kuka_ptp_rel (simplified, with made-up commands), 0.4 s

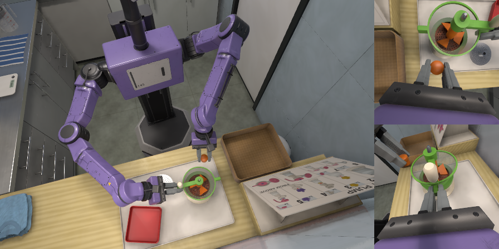R joints 84 33 98 65 114 68 -82, 655 -52 106, 13 84 -53, 99 -15 0, 11. L joints 141 20 40 100 106 49 27, 580 90 125, 43 -13 -89, -31 -95 -1, 30. Torso joints 638. Base. Camera 823 -46 950, -45 13 -88, 35 94 -4

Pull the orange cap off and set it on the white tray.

R: PTP_REL {A1 -0.01, A2 0.08, A3 -0.01, A4 0.20, A5 -0.03, A6 -0.12, A7 0.12}
R: GRIP(0.0)
L: PTP_REL {A1 -4.99, A2 -3.77, A3 -4.69, A4 1.32, A5 -4.86, A6 -9.98, A7 10.70}
L: GRIP(20.3)
